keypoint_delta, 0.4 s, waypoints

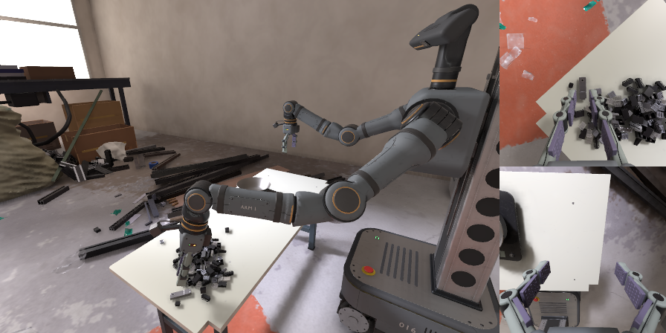R 209 384 1263, 0 100 0, 56 0 83, 106. L -190 482 488, -30 95 -8, -27 0 96, 23. Camera 553, -1 35 94, 100 2 0

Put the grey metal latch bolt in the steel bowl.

R500500500500500500500500500 L499549501501500501501500501
